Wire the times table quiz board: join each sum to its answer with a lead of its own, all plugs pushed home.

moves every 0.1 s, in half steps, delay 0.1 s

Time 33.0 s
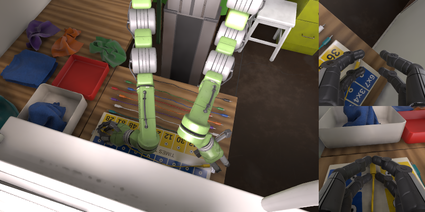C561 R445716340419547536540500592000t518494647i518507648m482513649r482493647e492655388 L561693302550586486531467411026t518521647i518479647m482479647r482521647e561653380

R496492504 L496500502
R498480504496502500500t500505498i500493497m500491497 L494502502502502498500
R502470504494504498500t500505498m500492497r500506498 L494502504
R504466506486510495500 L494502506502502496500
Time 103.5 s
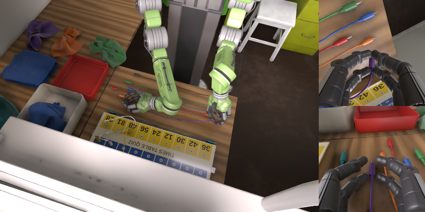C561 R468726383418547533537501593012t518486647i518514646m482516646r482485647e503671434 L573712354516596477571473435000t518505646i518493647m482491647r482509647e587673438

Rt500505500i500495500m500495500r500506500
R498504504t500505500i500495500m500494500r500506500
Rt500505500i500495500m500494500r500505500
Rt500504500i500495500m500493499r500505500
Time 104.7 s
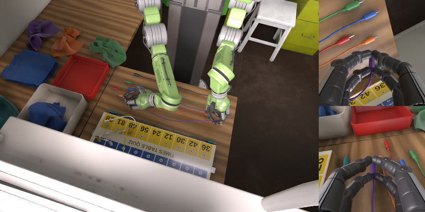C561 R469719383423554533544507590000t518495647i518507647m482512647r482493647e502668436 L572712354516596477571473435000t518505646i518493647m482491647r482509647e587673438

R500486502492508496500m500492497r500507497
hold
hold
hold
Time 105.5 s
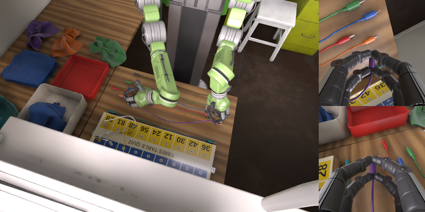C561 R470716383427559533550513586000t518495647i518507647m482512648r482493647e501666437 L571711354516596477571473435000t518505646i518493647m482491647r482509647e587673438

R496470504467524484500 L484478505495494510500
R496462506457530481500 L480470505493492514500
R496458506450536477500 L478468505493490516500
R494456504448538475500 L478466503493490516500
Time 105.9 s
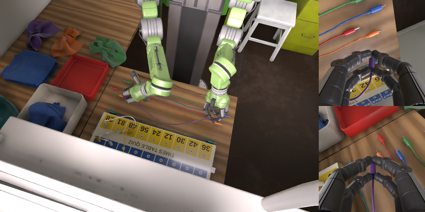C561 R469710384441576528566526570000t518495647i518507647m482512648r482494647e498666442 L568706354509596474576477440000t518505646i518493647m482491647r482509647e587673439

R496456502448538475500 L476464503493490516500
R498458504448538477500 L476466503493492516500
R498458504448538477500 L476466503493492516500e502496506
R498458502450536477500e493512520 L476466503491490519500e502496506
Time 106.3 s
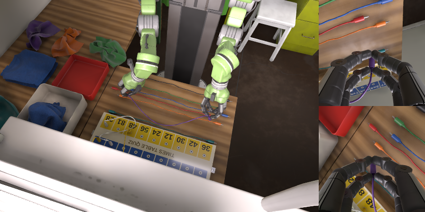C561 R469701384461592509587533537000t518495647i518507647m482512648r482494647e495668450 L563700355500595469583483446000t518505646i518493647m482491647r482509647e587673439

R500460500450536477500e493496549 L474464504491490519500
R500462496450536477500e497492550 L462466502493492516500
R499466488453534479500e498512536 L444470501493492514500e498498494
R497474476459530481500 L420476499495492512500
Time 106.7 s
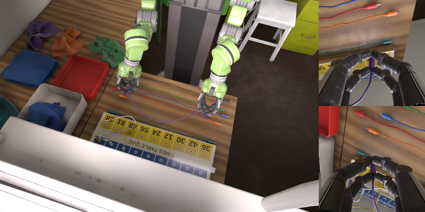C561 R470694382476596483597525503000t518495647i518507647m482512648r482494647e493669460 L555693355490593463588490453000t518505646i518493647m482491647r482509647e588672440

R494476466463526484500 L398478496495494512500
R491480456467522486500 L377482492495496512500
R489484451471520486500 L365486490497496510500
R486492441475518488500 L365488484496496508500
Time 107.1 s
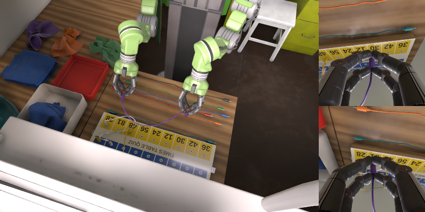C561 R469689374482591463597511481000t518495647i518507647m482512648r482494647e492676460 L533689353485590459590496457000t518505646i518493647m482491647r482509647e583672433

R482502433479514491500 L372492478496496508500
R479516427484510495500 L388500471496498508500
R479530427488506497500 L408506466
R484546439492504496500 L436514470
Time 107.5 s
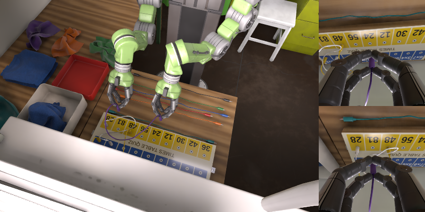C561 R465691359484587453595502470000t518495647i518507647m482512647r482494647e490679452 L508688348483589457592498460000t518505646i518493647m482491647r482509647e568670422

R487558455 L458516477
R495560476 L481516485
R500554492 L496514492
R500540500 L502512496498500502500
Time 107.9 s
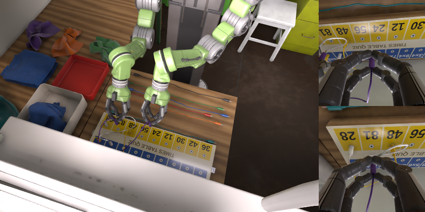C561 R462701350484586451595499469000t518495647i518507647m482512647r482494647e488682448 L500691343482589458591499460000t518505646i518493647m482491647r482509647e562669417

R500526500 L502506498
L502504500
R502504502
hold
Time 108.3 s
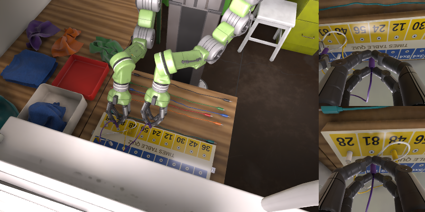C561 R462707350484586451595500469000t518495647i518507647m482512647r482494647e489684449 L500693342482588457591499460000t518505646i518493647m482491647r482509647e562670417

hold
hold
hold
hold
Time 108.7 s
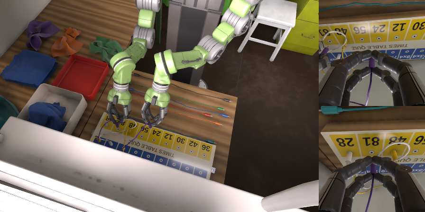C561 R462707350484586451595500469000t518495647i518507647m482512647r482494647e489684450 L500693342482588457591499460000t518505646i518493647m482491647r482509647e562670417

L504498502
hold
hold
hold
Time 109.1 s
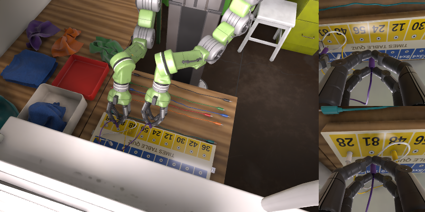C561 R462707350484586451595500469000t518495647i518507647m482512647r482494647e489684450 L500693342482588457591499460000t518505646i518493647m482491647r482509647e562670417

hold
R500504502
R498510502502500500500
R498516502504500500500
R498518502
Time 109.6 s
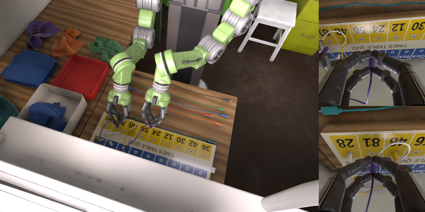C561 R462708350484586451595500469000t518495647i518507647m482512647r482494647e489684450 L500693342482588457591499460000t518505646i518493647m482491647r482509647e562670417

R500518502
R500516502
R502512500
R502508500
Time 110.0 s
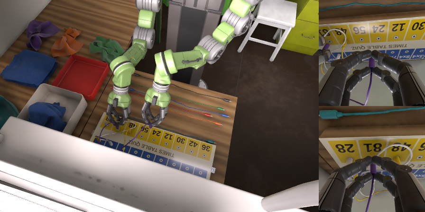C561 R461712350484587453595500469000t518495647i518507647m482512647r482494647e489685450 L500693342482588457591499460000t518505646i518493647m482491647r482509647e562670417

R502506502
hold
hold
hold
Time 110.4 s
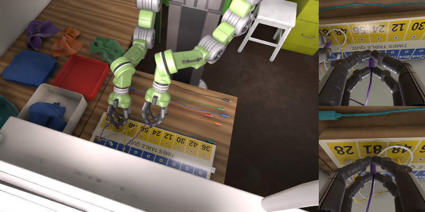C561 R462713350484586452595500469000t518495647i518507647m482511647r482494647e489685451 L500693343482588457591499460000t518505646i518493647m482491647r482509647e562670417

R500508502
R500514502
R502522504
R502528506
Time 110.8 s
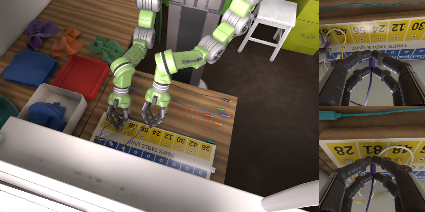C561 R461714350484586452595500469000t518495647i518507647m482511647r482494647e489686451 L500693343482588457591499460000t518505646i518493647m482491647r482509647e562670417

R502534508
R502538508504500500500
R502532504m500493498
R502530506
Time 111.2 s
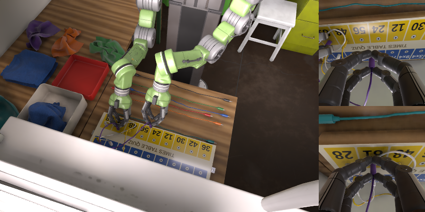C561 R462716351484585450595501469000t518495647i518507647m482511646r482494646e489687452 L500693343481588457591499460000t518505646i518493647m482491647r482509647e562670417

R500518504
R500506502
R500498500
R500490500 L500498500
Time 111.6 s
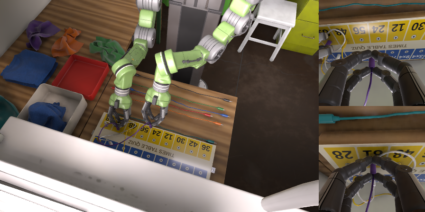C561 R462716350484586451595501469000t518495647i518507647m482511647r482494647e489687452 L500693343482588457591499460000t518505646i518493647m482491647r482509647e562670417

R500490500
hold
hold
hold
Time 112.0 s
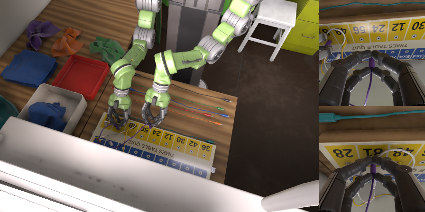C561 R461715350484587453595501469000t518495647i518507647m482511647r482494647e489686451 L500693342482588457591499460000t518505646i518493647m482491647r482509647e562670417

hold
hold
hold
hold
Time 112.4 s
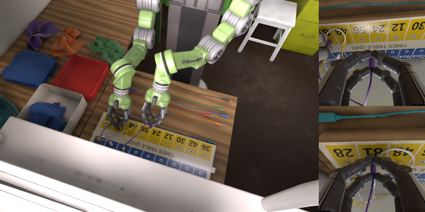C561 R461715350484587453595501469000t518495647i518507647m482511647r482494647e489686451 L500693342482588457591499460000t518505646i518493647m482491647r482509647e562670417

Rt500500499i500498498m500496498r500502498 L498498500
R502494502t500492500i500506500m500503499r500493500 L496498498
Rt500486500i500513500m500509499r500486500 L494498498
R502490506t500487500i500513500m500510500r500485500 L492498496
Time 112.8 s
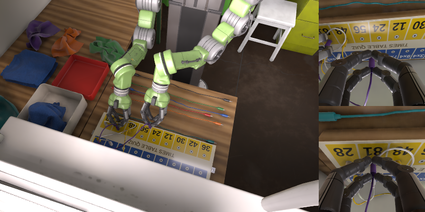C561 R461714350484587453595501469003t518490647i518509646m482512647r482491646e489686451 L499693342482588457591499460000t518505646i518493647m482491647r482509647e562670417

R503482510r500488500 L492498496
R505464518m500503500r500491500 L492498496
R508448526t500499500i500502500r500494500 L492498498
R504434530r500498500 L492498498500498502500
